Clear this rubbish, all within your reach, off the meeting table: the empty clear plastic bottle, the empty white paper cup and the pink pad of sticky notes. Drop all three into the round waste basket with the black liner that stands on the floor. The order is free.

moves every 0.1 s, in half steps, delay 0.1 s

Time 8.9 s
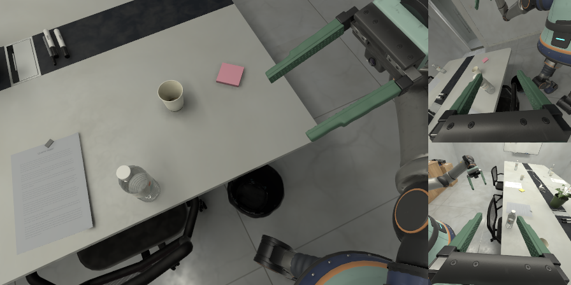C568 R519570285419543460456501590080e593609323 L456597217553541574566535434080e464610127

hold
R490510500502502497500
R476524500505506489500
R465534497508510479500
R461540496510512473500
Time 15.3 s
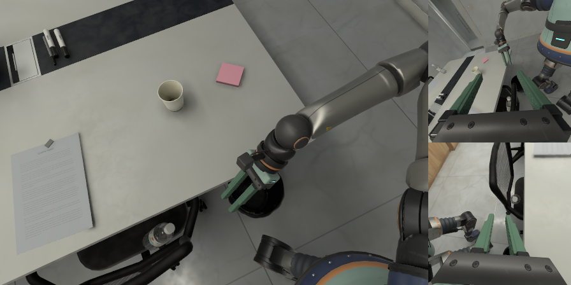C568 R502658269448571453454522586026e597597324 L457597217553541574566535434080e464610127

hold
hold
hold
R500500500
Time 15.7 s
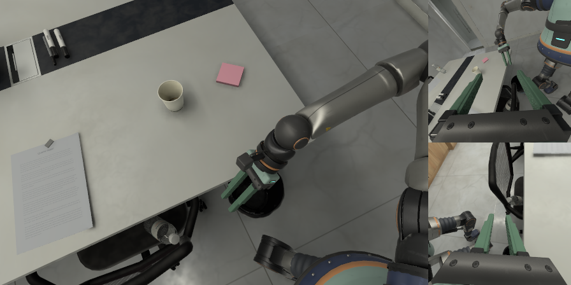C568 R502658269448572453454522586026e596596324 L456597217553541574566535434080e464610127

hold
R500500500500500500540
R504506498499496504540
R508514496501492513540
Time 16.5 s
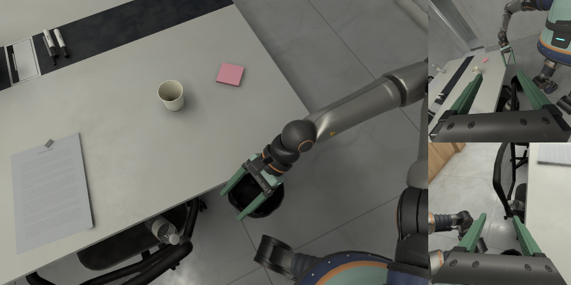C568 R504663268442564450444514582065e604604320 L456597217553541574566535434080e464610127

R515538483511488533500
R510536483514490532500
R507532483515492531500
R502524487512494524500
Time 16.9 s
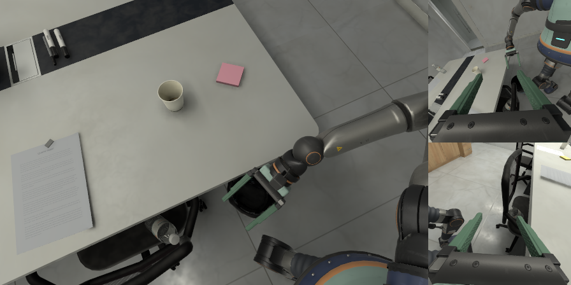C568 R507670264432552449436492577079e613616311 L456597217553541574566535434080e464610127

R501516491508496513500
hold
R500502500502500501500
hold
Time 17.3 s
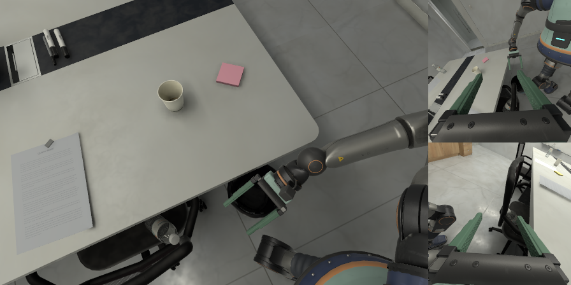C568 R507674262427547450436480574079e617622306 L456597217553541574566535434080e464610127

hold
R500502500 L500502500
R500510500e498506503 L500510500e500510500
R500520500e499518504 L500520500e500522500
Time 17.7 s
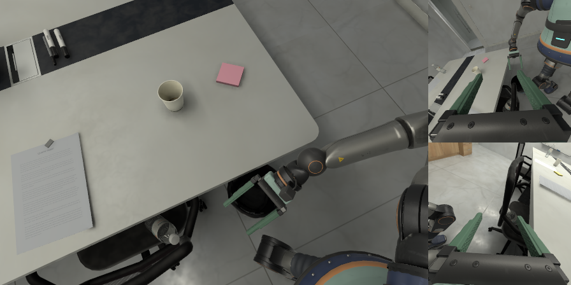C568 R507674262427547450436480574079e617622306 L456598217553541574566535434080e464610126

R500528500e500530503 L500530500e500532500
R500536500e500538500 L500536500e500538500
R500546500e500544497 L500544500e500542500
R500554500e499550494 L500552500e502546497
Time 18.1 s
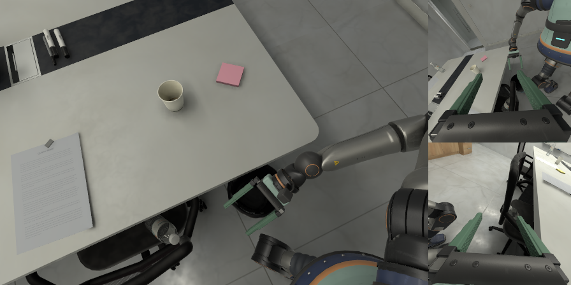C568 R507681262427547450436480574079e616628306 L456605217553541574566535434080e464617126

R500548500e500546497 L500550500e501546498
R500540500e500540500 L500542500e500542500
R500538500e500538500 L500538500e500538500
R500540500e500538500 L500538500e500538500
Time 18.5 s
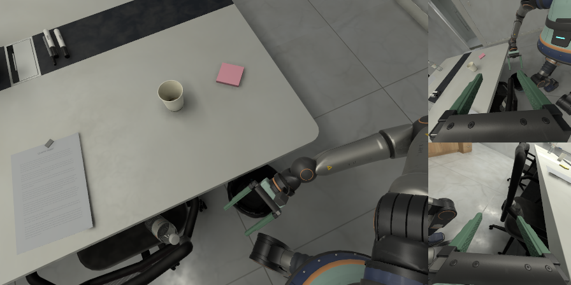C568 R507691262427547450436480574079e616638306 L456615217553541574566535434080e465627126

R500538500e500538500 L500536500e500538500
R500538500e500538500 L500538500e500538500
R500540500e500538500 L500540500e500538500
R500534500e500534503 L500534500e500536500
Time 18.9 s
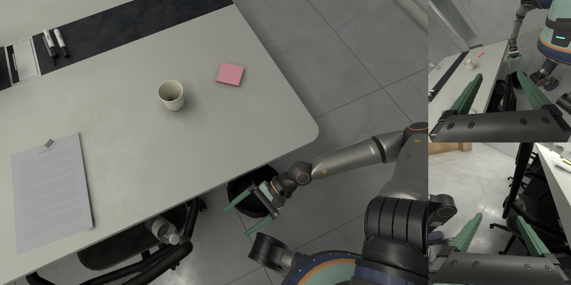C568 R507699262427547450436480574079e616646305 L456623217553541574566535434080e465635126

R500536500e502538501 L500538500e500538500
R500538500e500540500 L500538500e500540500
R500542500e500540500 L500542500e500540500
R500538500e500538500 L500538500e500538500
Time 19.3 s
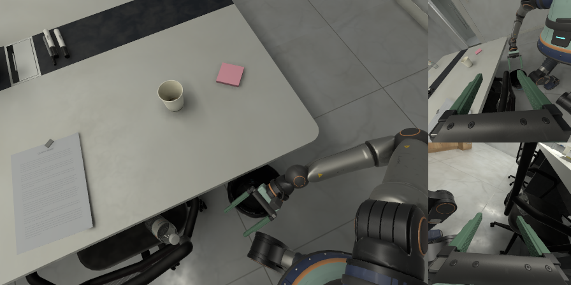C568 R507708262427547450436480574079e616655305 L456632217553541574566535434080e465643126

R500540500e500540500 L500540500e500540500
R500540500e500540500 L500540500e500540500
R500540500e500540500 L500540500e500540500
R500538500e500538500 L500538500e500540500
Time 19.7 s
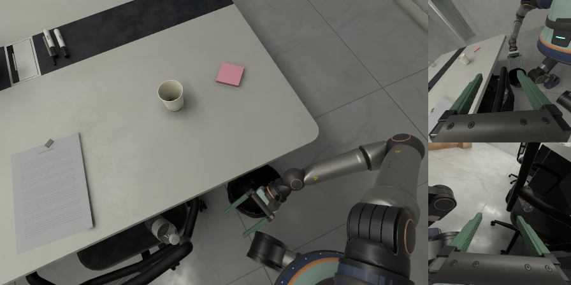C568 R507716262427547450436480574079e616663305 L456640217553541574566535434080e465652126

R500538500e500538500 L500538500e500538500
R500538500e500538500 L500538500e500538500
R500538500e500538500 L500538500e500538500
R500536500e500536503 L500536500e500538500
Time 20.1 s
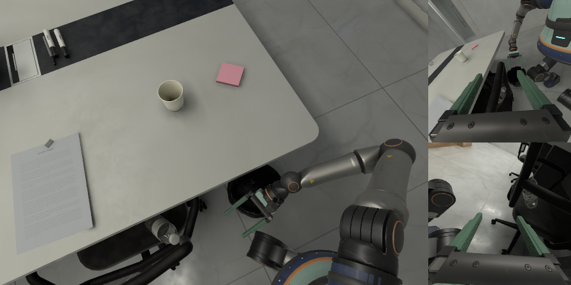C568 R507725262427547450436480574079e616672305 L456649217553541574566535434080e465660126

R500534500e499534504 L500534500e499536502
R500526500e501530506 L500526500e498532503
R500518500e500522503 L500518500e498522503
R500508500
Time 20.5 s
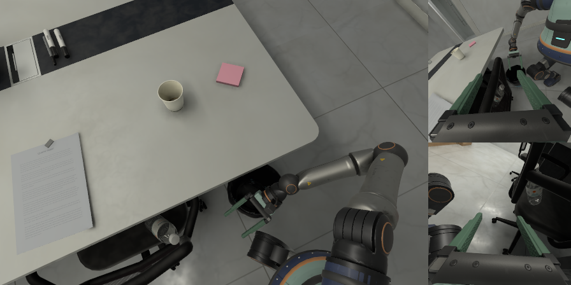C568 R507732262427547450436480574079e616679306 L456656217553541574566535434080e465668126

L500502500
hold
hold
hold
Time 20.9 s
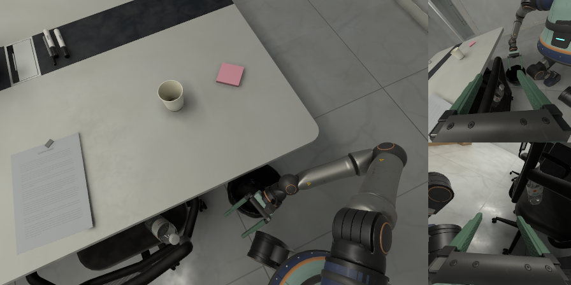C568 R507732262427547450436480574079e616680306 L456656217553541574566535434080e464669127

R478506514501498508500
R454508523503494520500
R436508530504492528500
R431510531505492531500
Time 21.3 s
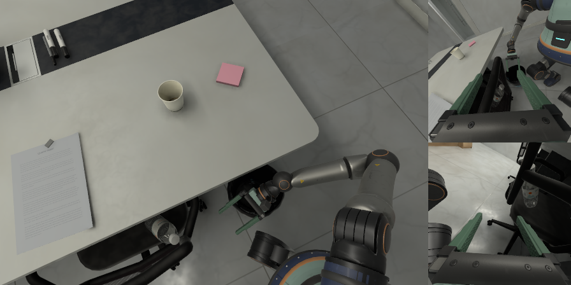C568 R500734265424541449436472572079e615687303 L456656217553541574566535434080e464669127

R426512530505492534500
R424510529504492535500
R427510526504492535500
R428510524504494535500
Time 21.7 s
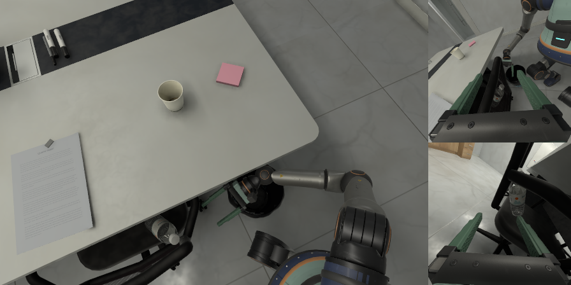C568 R484736271420522445442455567079e603706293 L456656217553541574566535434080e464669127

R429510520505496534500
R425510515505496534500
R420508504502496531500
R421506492501498526500
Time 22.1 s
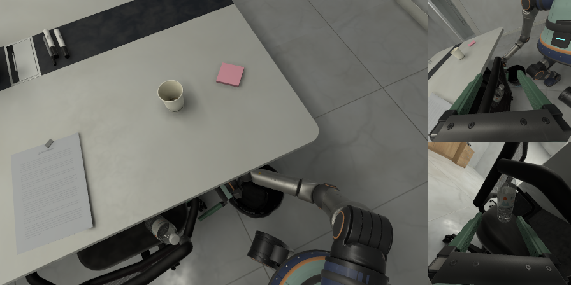C568 R470737275419504442451440564079e583717285 L456656217553541574566535434080e464669126

R434504482501500516500
R451502479501500506500
R472502487502500501500
R491502496
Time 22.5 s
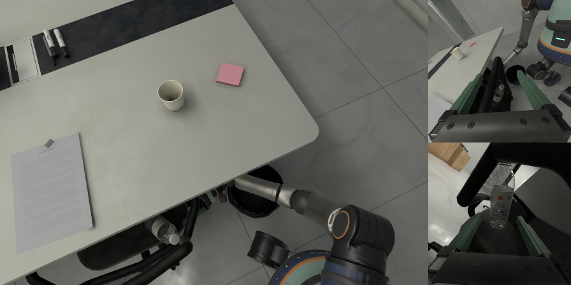C568 R456738271420493441459434563079e566719281 L456656217553541574566535434080e464669127

hold
hold
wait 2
R500502500
hold
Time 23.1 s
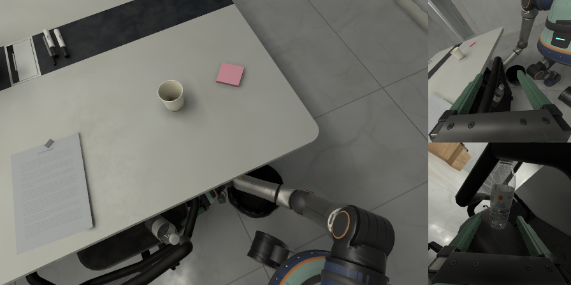C568 R454738271420494441459434563079e565719280 L456656217553541574566535434080e464669127

R500502500
hold
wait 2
R482498487
R464496474
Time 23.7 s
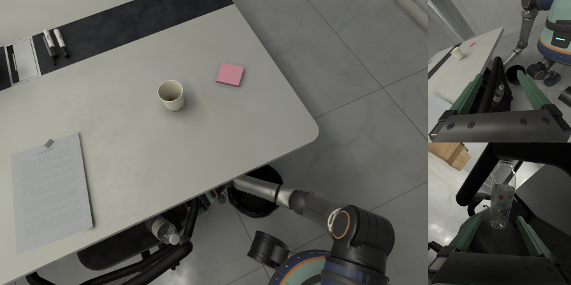C568 R454738271420494441459434563079e565719280 L456656217553541574566535434080e464669127

R455496470
R455496470
R460498471500502500500
R464496474
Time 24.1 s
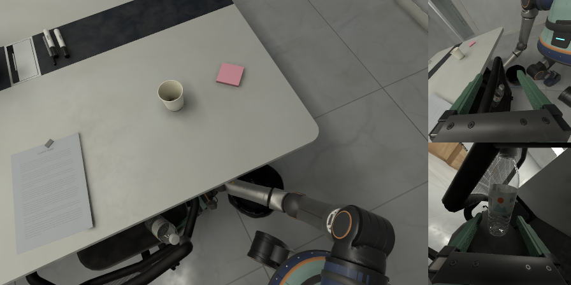C568 R447737266420494441459434563079e558719278 L456656217553541574566535434080e464669127

R471498479
R474498481
R484500488
hold
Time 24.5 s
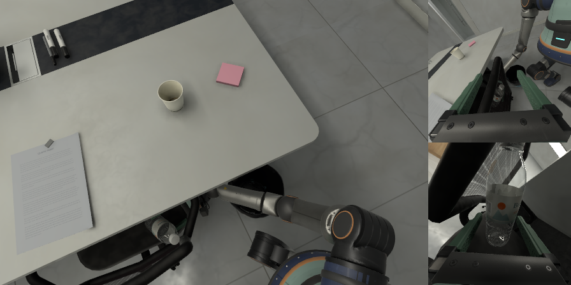C568 R439737260419493441460434563079e552719275 L456656217553541574566535434080e464669127

R500500500500500500500
hold
R500500503500500500497
hold
R500500500500500500497
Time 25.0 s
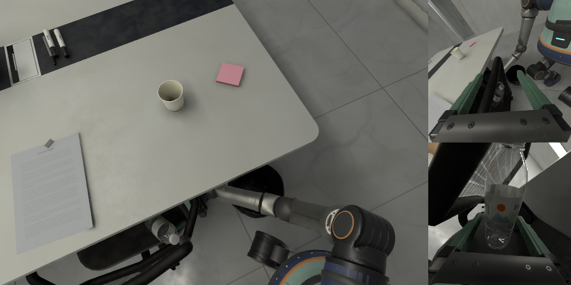C568 R438737259419493441460434563077e552718275 L456656217553541574566535434080e464669127

hold
R500500500500500500497
hold
R500500500500500500497
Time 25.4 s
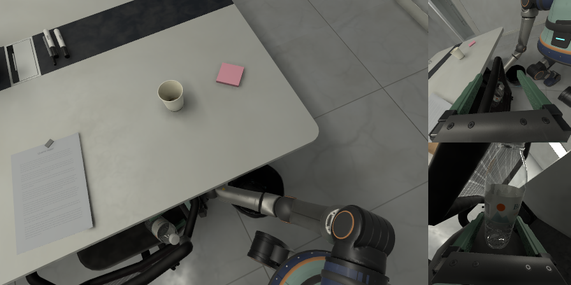C568 R438737259419493441460434563071e552718275 L456656217553541574566535434080e464669127

hold
R500500500500500500497
hold
R500500500500500500497
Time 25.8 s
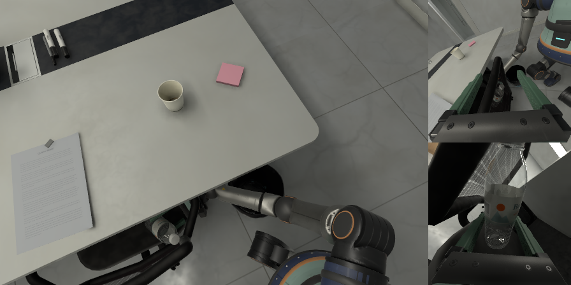C568 R438737259419493441460434563065e552718275 L456656217553541574566535434080e464669127

hold
R500500500500500500497
hold
R500498500499500502497
R500490507492498504500
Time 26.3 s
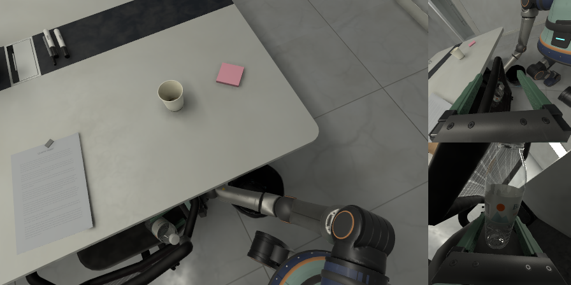C568 R438737259419493441460434563063e551718275 L456656217553541574566535434080e464669127

R498480513483496507497
R499476519476494505500
R503480520473494503500
R506482522474492498500
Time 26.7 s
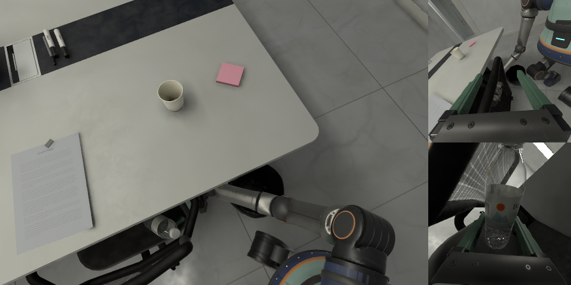C568 R438733262421484441460440569062e548717275 L456656217553541574566535434080e464669127

R509488519475492494500
R510490520477492491497
R511496515480494490500
R506496509489496495500
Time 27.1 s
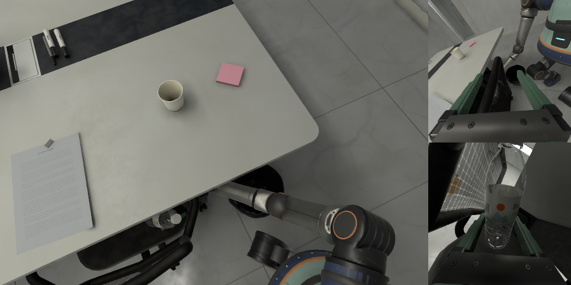C568 R440731266424476440454455577062e545715278 L456656217553541574566535434080e464669127

R503500502
hold
hold
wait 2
R498500499
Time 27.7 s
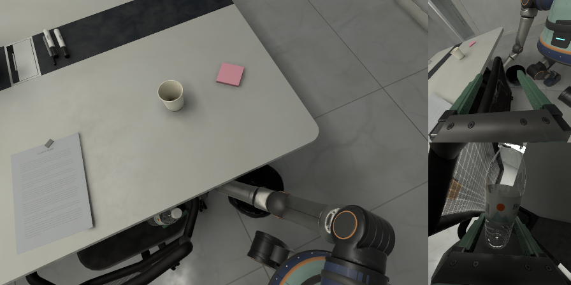C568 R441730267424475440451460578062e545715278 L456656217553541574566535434080e464669127

hold
hold
hold
R508498506491496491500
R518498513484492481500
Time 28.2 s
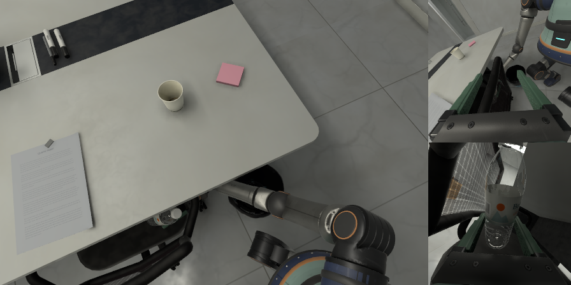C568 R441730267424475440451461578062e545715278 L456656217553541574566535434080e464669127

R523500516482492474500
R521500515483492473500
R519500514483494473500
R517502515481494472500
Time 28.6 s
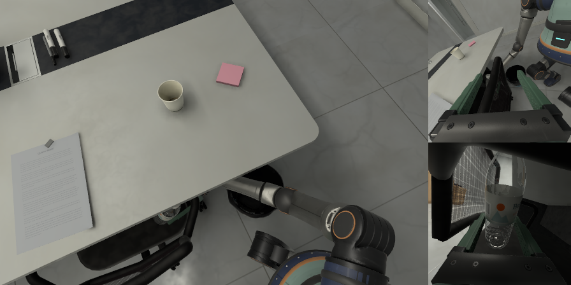C568 R445730270424480438441479578062e551716282 L456656217553541574566535434080e464669127

R516502512482496470500
R516500512485498469500
R516502509485498469500
R516500509482496470500
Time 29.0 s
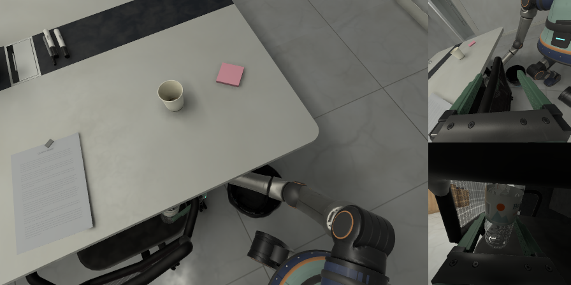C568 R449730273422491437437506577062e559716287 L456656217553541574566535434080e464669127

R516502505482496470500
R516502505485498469500
R516502502485498469500
R516502502485498469500
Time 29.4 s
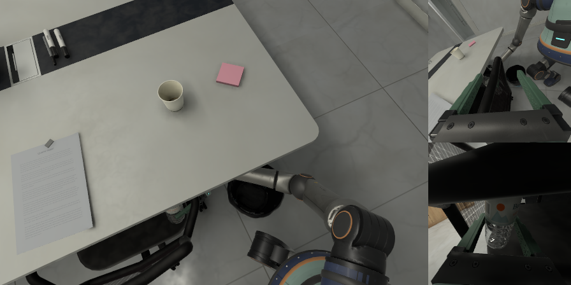C568 R452731274423500436439527574062e564713292 L456656217553541574566535434080e464669127

R517504500486498468500
R520504500486496468500
R521506498485498469500
R521506498485500469500
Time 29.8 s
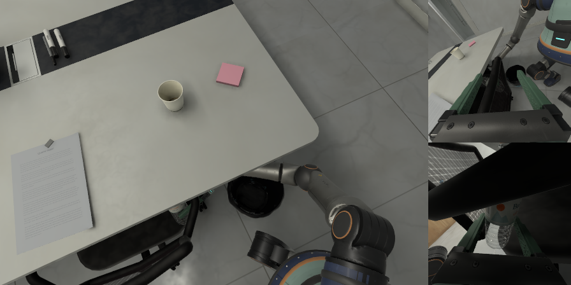C568 R456732274426512434446548569062e568709299 L456656217553541574566535434080e464669127

R525510496486500468500
R528516496486500468500
R534526495488502469500
R540534497490506473500
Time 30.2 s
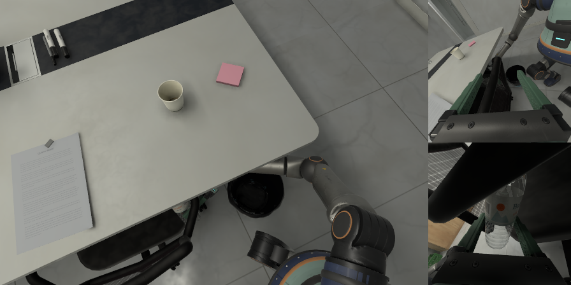C568 R461734273430522432460567563062e572705305 L456656217553541574566535434080e464669127

R542538501494508481500
R542542503498510489500
R544544507502514497500e551508485
R549550514507516500500e558508481
